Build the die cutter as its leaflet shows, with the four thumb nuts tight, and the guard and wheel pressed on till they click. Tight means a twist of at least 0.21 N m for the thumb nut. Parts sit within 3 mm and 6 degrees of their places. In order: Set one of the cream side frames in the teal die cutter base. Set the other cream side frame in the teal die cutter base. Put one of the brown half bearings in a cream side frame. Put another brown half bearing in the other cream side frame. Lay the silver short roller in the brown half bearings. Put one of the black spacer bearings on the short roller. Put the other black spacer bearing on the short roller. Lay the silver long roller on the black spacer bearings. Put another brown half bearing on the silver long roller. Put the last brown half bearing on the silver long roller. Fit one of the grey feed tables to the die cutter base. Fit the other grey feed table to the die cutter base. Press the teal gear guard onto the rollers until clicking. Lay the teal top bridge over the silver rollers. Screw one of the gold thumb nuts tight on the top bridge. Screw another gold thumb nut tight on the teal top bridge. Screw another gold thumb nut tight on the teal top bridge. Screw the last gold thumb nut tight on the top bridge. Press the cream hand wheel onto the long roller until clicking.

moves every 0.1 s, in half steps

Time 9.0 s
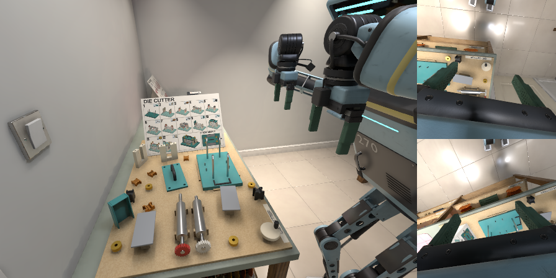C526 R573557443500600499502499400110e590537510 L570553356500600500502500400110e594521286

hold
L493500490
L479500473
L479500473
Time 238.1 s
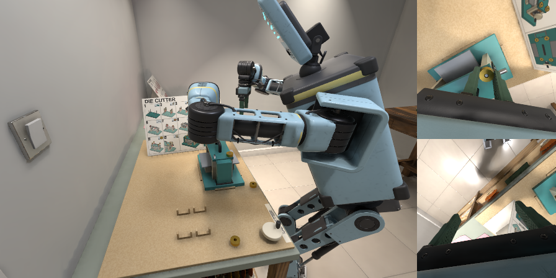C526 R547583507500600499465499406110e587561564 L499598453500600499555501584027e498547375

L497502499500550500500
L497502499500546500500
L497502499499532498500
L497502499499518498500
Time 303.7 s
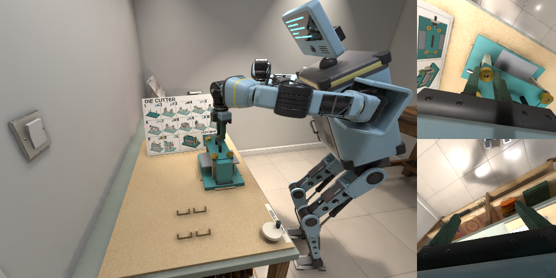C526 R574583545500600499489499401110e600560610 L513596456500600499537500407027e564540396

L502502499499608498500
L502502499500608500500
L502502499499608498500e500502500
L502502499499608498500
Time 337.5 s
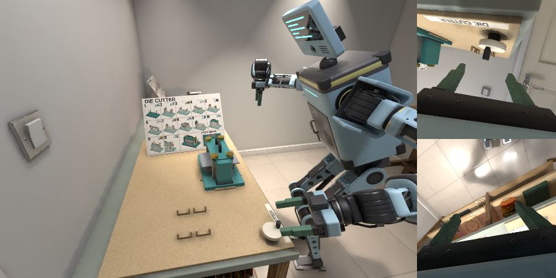C526 R575583545500600499489499401110e600560610 L545608349408534518481500402082e672572347

L492510500
L480526502
L476538503
L486544502
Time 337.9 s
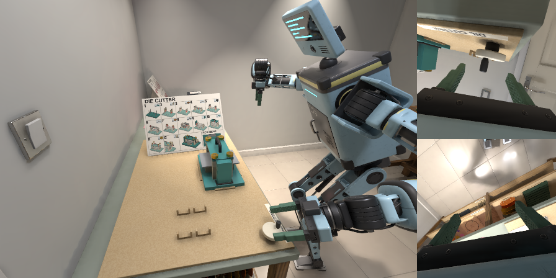C526 R574583545500600499489499401110e600560610 L541614350408534518481500402082e668576347

L496546501
L500544500
L500530500
L500514500
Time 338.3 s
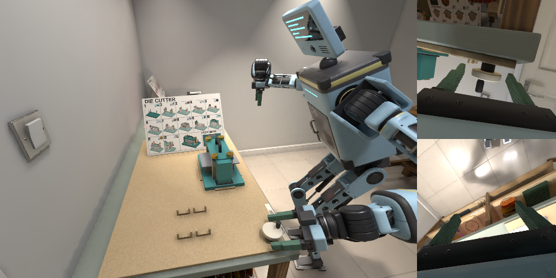C526 R574583545500600499489499401110e600560610 L541622350408534517481500402082e667583349

L501504502
hold
L500500500500500500461
hold
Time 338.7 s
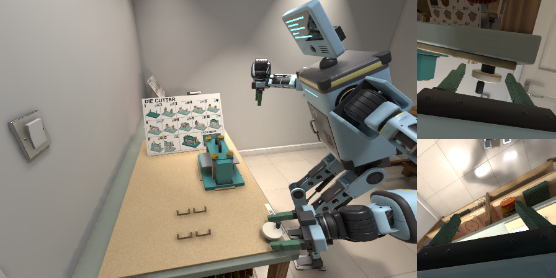C526 R575583545500600499489499401110e600560610 L541622350408534517482500402073e667584349

hold
hold
hold
hold
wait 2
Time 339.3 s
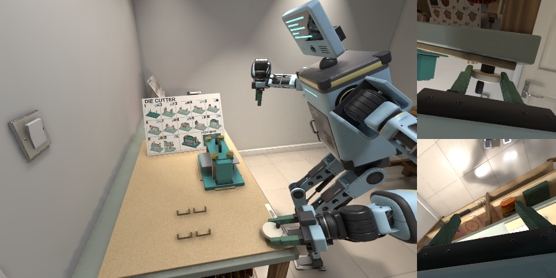C526 R574583545500600499489499401110e600560610 L541622350408534517482500402054e667584349

L500474500
L501442497
L501414497498500501500
L499396498
